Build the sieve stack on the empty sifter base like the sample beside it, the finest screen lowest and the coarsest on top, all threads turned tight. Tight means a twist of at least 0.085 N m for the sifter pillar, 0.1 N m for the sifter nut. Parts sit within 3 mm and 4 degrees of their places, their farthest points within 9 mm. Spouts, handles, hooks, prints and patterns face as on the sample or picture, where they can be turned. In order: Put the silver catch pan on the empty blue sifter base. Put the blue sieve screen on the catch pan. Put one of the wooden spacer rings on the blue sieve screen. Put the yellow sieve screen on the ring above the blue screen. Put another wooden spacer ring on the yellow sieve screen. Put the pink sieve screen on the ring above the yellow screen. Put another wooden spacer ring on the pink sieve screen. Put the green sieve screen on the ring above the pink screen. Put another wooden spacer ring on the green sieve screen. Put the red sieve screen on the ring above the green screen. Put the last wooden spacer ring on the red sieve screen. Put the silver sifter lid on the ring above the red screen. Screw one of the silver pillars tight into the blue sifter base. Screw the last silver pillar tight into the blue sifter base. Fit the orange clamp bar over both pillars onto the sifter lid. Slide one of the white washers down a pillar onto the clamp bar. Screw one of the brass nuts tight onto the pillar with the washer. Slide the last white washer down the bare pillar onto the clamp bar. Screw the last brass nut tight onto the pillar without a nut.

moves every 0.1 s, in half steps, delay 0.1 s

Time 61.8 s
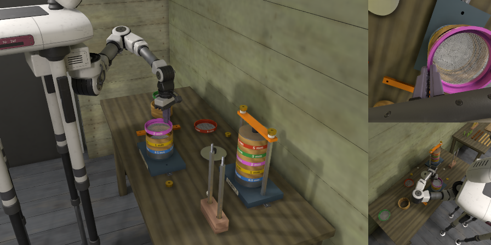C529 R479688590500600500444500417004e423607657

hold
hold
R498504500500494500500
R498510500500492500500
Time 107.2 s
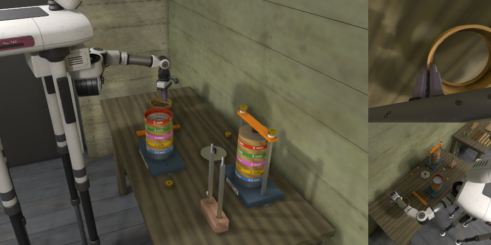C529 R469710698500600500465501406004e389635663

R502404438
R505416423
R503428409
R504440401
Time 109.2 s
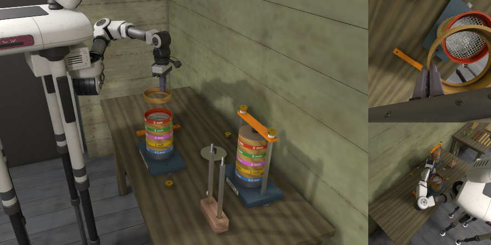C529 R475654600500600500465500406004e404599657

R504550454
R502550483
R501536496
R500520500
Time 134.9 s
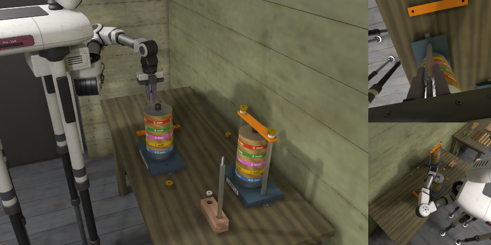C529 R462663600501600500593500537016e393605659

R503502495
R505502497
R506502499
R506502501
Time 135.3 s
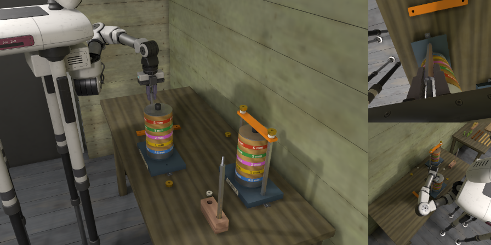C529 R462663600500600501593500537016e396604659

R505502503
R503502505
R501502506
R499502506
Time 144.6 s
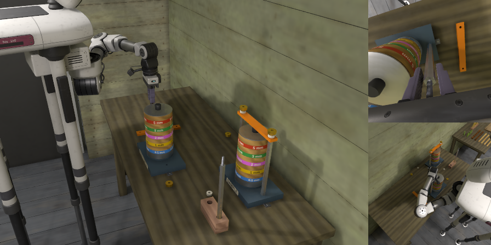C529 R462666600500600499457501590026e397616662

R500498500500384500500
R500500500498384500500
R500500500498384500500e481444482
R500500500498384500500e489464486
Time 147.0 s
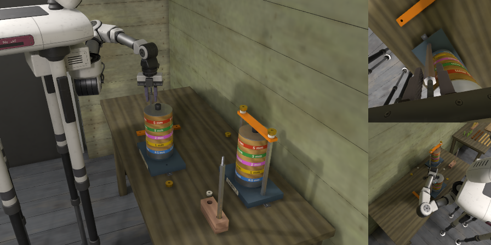C529 R462666600501600499600499498026e392601658

hold
hold
R500500500500508500500
R500500500500546500500
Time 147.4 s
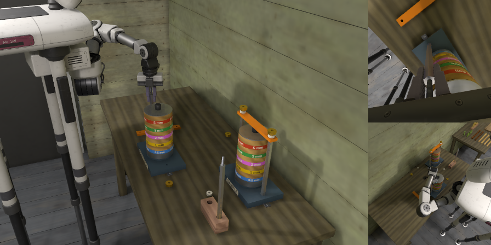C529 R462666600500600499600500498016e392600658

R500500500500588500500e512550518
R500500500500612498500
R500500500500616498500
R500500500500618498500
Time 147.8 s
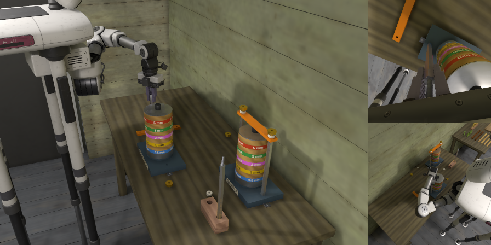C529 R462666600500600499582500442016e395608660

R500500500500618498500
R500500500500618498500
R500500500500618498500
R500500500500618498500e502518501
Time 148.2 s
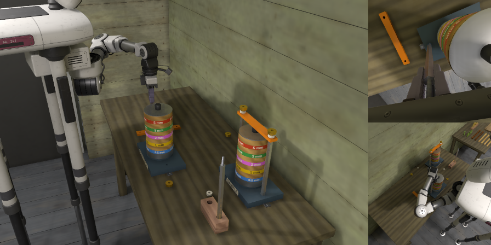C529 R462666600500600500513500401016e398618663

R500500500500618498500
R500500500500618498500e494498499
R500500500500620498500e498508500
R500500500500618498500e491488498
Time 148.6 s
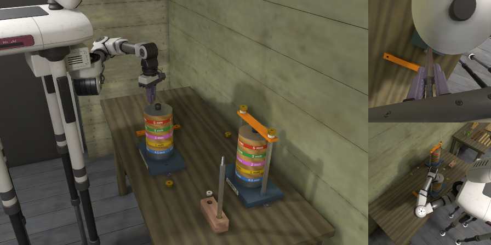C529 R462666600500600499437499422016e399621663

R500500500500618500500
R500500500500618500500e498496500
R500500500501620498500e498502500
R500500500501618498500e500504500
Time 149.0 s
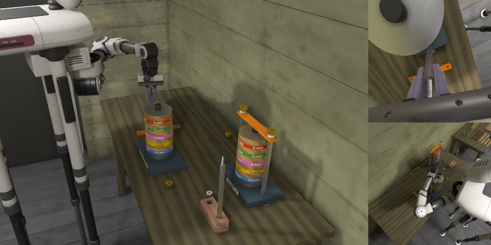C529 R462666600500600499400500493016e398621663

R500500500501618498500e498502500
R500500500501618498500e496498501
R500500500501618498500e496492499
R500500500501618498500e499508502
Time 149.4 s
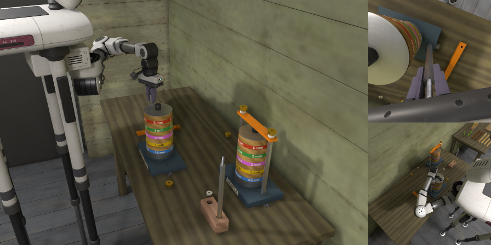C529 R462666600500600499427501568016e398621663

R500500500500618498500e496496499
R500500500500620498500e498506500
R498500500500620498500
R500500500500618498500
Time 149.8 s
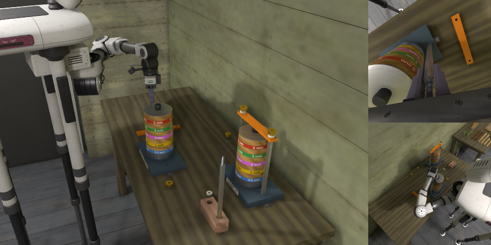C529 R462666600500600499500501600016e398621663

R500500500500610498500
R500500500500572498500
R500500500500532498500
hold
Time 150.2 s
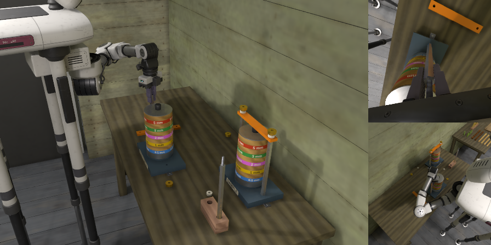C529 R462666600500600499559501581016e402629664

hold
R498500500500498498510
hold
hold
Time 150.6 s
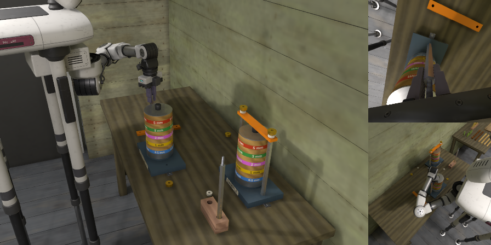C529 R462666600500600499559500581016e402629664

R498500500500500500500
hold
hold
R502500500500492498500
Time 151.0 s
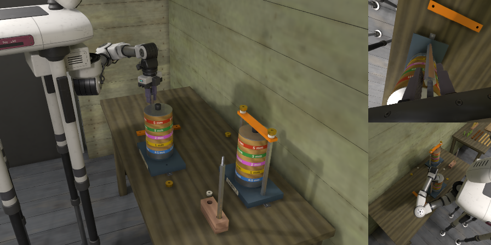C529 R462666600500600499559500581026e401629664

R502500500500456500500
R500500500498414500500
R500500500498390500500
R500500500500384500500e482444494
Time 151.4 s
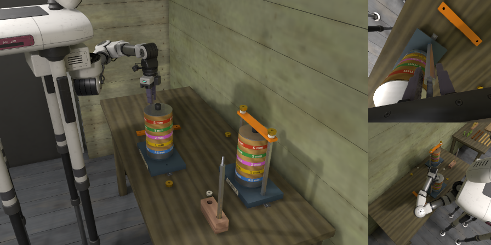C529 R462666600500600499524501597026e400626664

R500498500500384500500
R500500500498384500500
R500500500498384500500
R500500500498384500500
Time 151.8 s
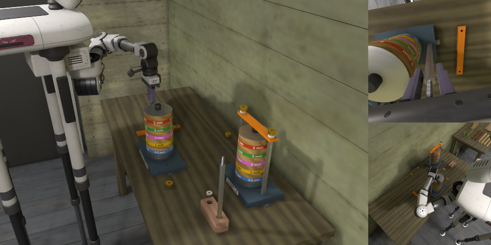C529 R462666600500600499447501585026e396616662

R500500500500384500500
R500500498498384500500
R500500498498384500500
R500500500498384500500e491472490
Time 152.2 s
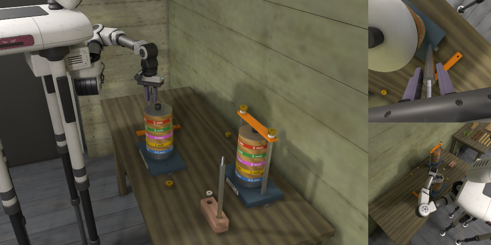C529 R462666600501600499402501521026e394606660

R500500500500384500500e494480493
R500500500500384500500e500500500
R500500500498384500500e500500498
R500500500498384500500e501510504
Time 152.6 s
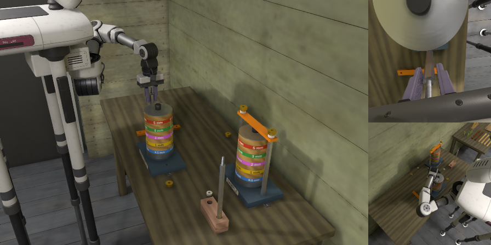C529 R462666600501600499417500444026e392601658

R500500502500382500500e500498500
R500500500500384500500e500504502
R500500500500384500500e499492496
R500500500498384500500e500500498
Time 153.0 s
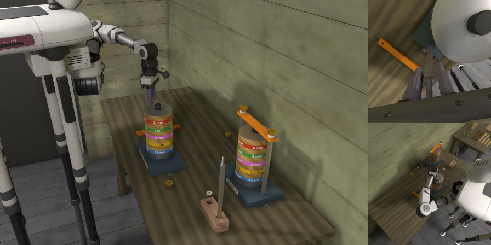C529 R462666600501600499483499401026e392601658

R500500500498384500500e502506501
R500500500498384500500e502504500
R500500500500384500500e502504501
R500500500500382502500e500492498
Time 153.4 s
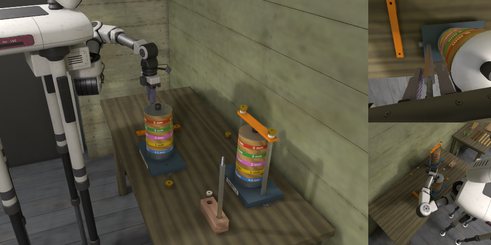C529 R462666600501600499559499420026e392602658

R500500500500384500500e502498500
R500500500500392500500e501496498
R500500500498428500500
hold
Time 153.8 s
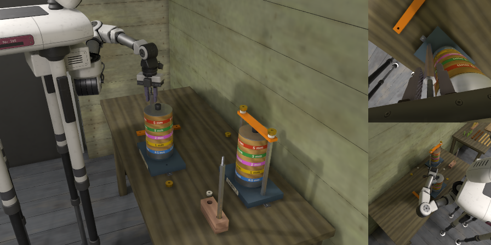C529 R462666600501600499599499483026e392601658

hold
R500500500500500500474
hold
hold
hold
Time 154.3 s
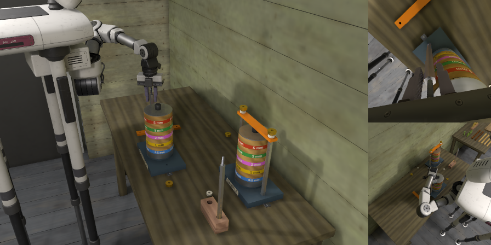C529 R462666600500600499599499489024e392601658

hold
hold
R500500500502508500500
R500500500502546500500
R500500500502586500500
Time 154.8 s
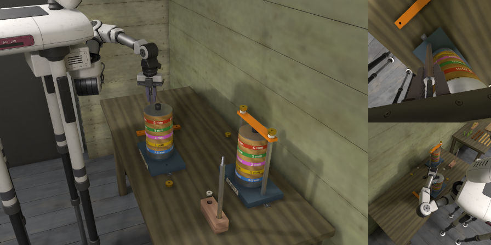C529 R462666600500600499599500488016e392601658

R500500500500610498500e512558518
R500500500500616498500
R500500500500616498500
R500500500500616498500
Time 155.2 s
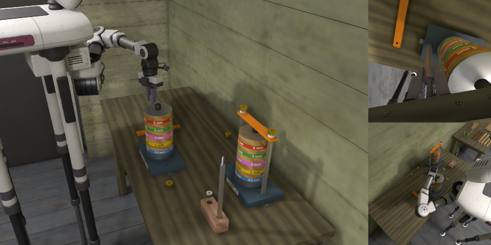C529 R462666600500600499570500428016e395610661

R500500500500616498500e515560511
R500500500500616498500
R500500500500616498500e501522504
R500500500500616498500e498508500
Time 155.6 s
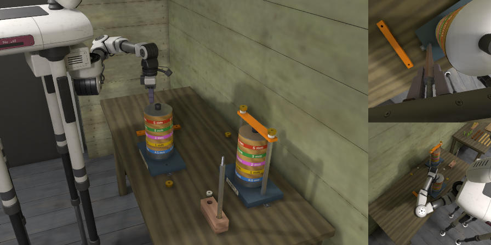C529 R462666600500600500497500400016e399621663

R500500500500616498500e494496499
R500500500500616498500e496504501
R500500500500616498500e498506500
R500500500500618498500e498502499
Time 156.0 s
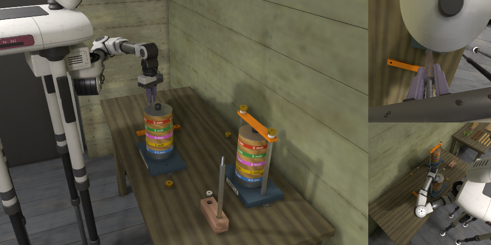C529 R462666600500600499426500433016e398621663

R500500500500618498500
R500500500500616498500e494496499
R500500500500616498500
R500500500500616498500e496494499
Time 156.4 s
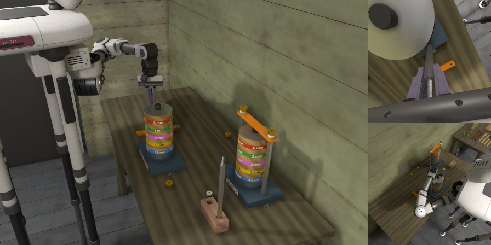C529 R462666600500600499400500508016e399622663

R500500500501616498500e498502500
R500500500501616498500e494490499
R500500500501616498500e498496499
R500500500500616498500e498506500
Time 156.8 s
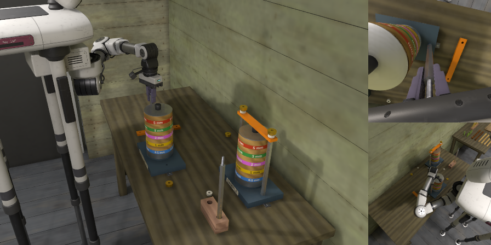C529 R462666600500600499436501577016e399621663

R500500500500616498500e496498499
R500500500500618498500
R500500500500618498500
R500500500500610498500e511542504
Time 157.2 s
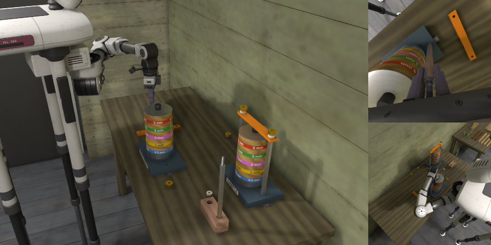C529 R462666600500600499511501599016e399621663

R500500500500572498500
hold
hold
hold
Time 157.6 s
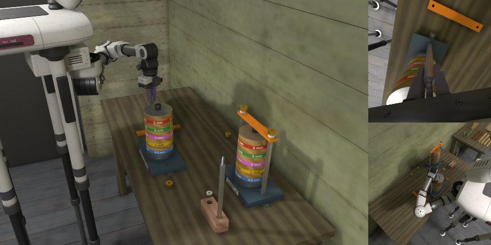C529 R462666600500600499559501580016e401627664

R500500500500500498510
hold
hold
hold
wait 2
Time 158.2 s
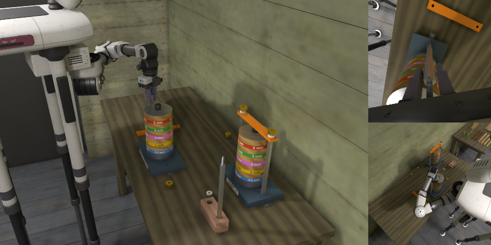C529 R462666600500600499559500580026e400627664

R500500500500476500500
R500500500500434500500
R500500500498398500500
R500498498498386500500
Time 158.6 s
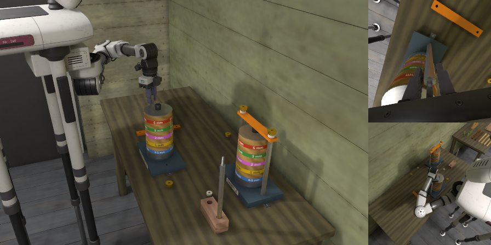C529 R462666600501600499543500590026e399625663

R500498500498384500500
R500500500499384502500
R500502500499384502500
R500500500500384500500e483444488
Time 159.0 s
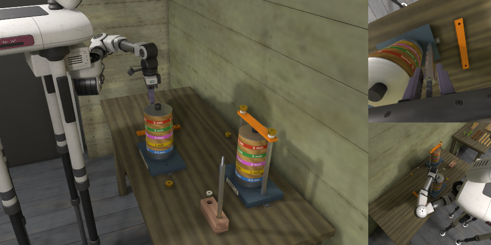C529 R462666600500600499465501594026e396616662

R500500500500384500500
R500500500500384500500
R500500500498384500500
R500500500498384500500e492478492
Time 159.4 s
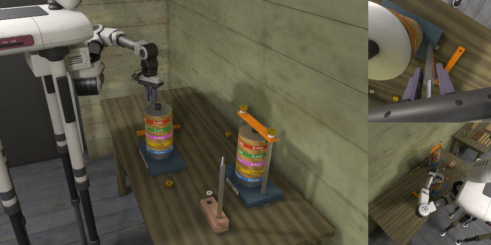C529 R462666600500600499408501540026e394605659

R500500500498384500500e495488495
R500500500500384500500e502504501
R500500500500382500500e500504502
R500500498500384500500e501508504
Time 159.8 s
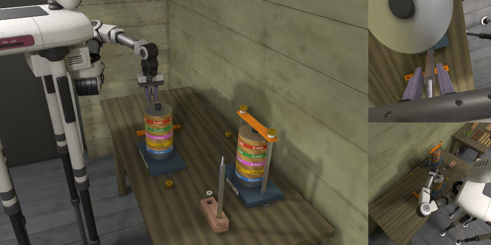C529 R462666600500600499408500462026e392601658

R500500500498384500500e500500498
R500500500498384500500e500498498
R500500500500384500500e500496498
R500500500500384500500e503498497
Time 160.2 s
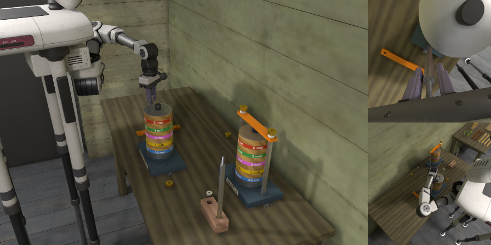C529 R462666600500600499464499407026e392601658

R500500500500384500500e500498500
R500500500498384500500e498500500
R500500500498384500500e502508501
R500500500498382500500e500500498
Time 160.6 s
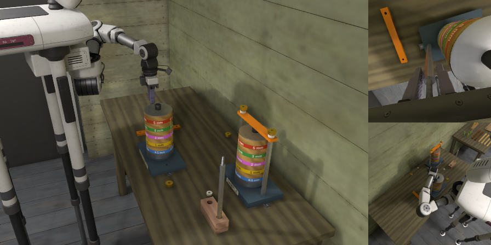C529 R462666600501600499542499409026e392601658

R500500500500384500500e500504502
R500500500500384502500e500492498
R500500500500408502500
R500500500500450500500
